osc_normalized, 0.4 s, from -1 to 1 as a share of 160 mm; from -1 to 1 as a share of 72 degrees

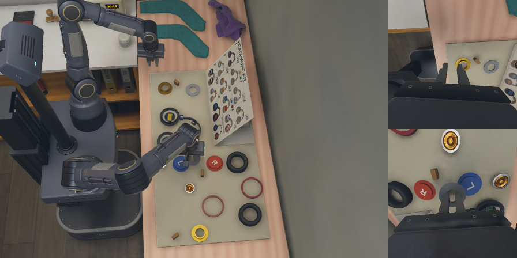R 504 -110 72, 7 -1 -100, -99 15 -7, 12. L 362 330 143, 0 0 -100, 99 -14 0, 23. Base. Camera 441 -787 1706, 4 44 -90, 100 -8 1

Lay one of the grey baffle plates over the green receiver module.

[-0.426, 0.451, 0.024, -0.004, -0.035, 0.000, 0.74, -0.001, 0.002, 0.000, 0.000, 0.000, 0.000, 0.58, 0.000, 0.000, 0.000]
